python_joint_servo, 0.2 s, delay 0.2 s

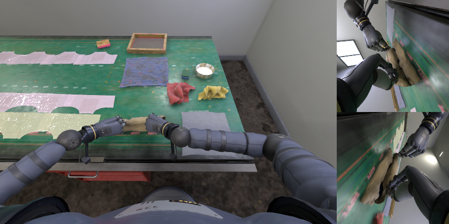R joints 42 26 -86 109 -9 -43 2, 477 67 922, 79 4 -61, 1 100 7, 0, tips 17 33 124, 24 45 124, 5 42 123, -10 43 56, -22 42 51. L joints -10 58 -21 118 73 -20 -92, 459 230 929, 79 -3 -62, 0 100 -5, 0, tips 16 -33 123, 24 -45 124, 6 -42 122, -10 -43 56, -22 -42 51. Torso joints 800. Base. Head 0 55. Camera 123 0 1501, 57 0 -82, 0 -100 0
right.servo_j([0.739, 0.449, -1.504, 1.895, -0.159, -0.755, 0.028])
right.gripper.move(0.000)
right.move_thumb(0.017, 0.033, 0.124)
right.move_index(0.024, 0.045, 0.124)
right.move_middle(0.005, 0.042, 0.123)
right.move_ring(-0.010, 0.043, 0.056)
right.move_little(-0.022, 0.042, 0.051)
left.servo_j([-0.180, 1.015, -0.359, 2.059, 1.282, -0.354, -1.608])
left.gripper.move(0.000)
left.move_thumb(0.016, -0.033, 0.123)
left.move_index(0.024, -0.045, 0.124)
left.move_middle(0.006, -0.042, 0.122)
left.move_ring(-0.010, -0.043, 0.056)
left.move_little(-0.022, -0.042, 0.051)
torso.move(0.800)
base.move(0.000, 0.000, 0.000)
head.move(0.001, 0.960)

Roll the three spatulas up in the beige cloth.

right.servo_j([0.696, 0.452, -1.504, 1.915, -0.207, -0.778, 0.038])
right.move_thumb(0.017, 0.051, 0.117)
right.move_index(0.021, 0.038, 0.120)
right.move_middle(0.005, 0.036, 0.120)
right.move_little(-0.021, 0.042, 0.051)
left.servo_j([-0.223, 1.039, -0.369, 2.068, 1.310, -0.307, -1.650])
left.move_thumb(0.017, -0.049, 0.117)
left.move_index(0.021, -0.038, 0.121)
left.move_middle(0.005, -0.037, 0.119)
left.move_ring(-0.011, -0.043, 0.056)
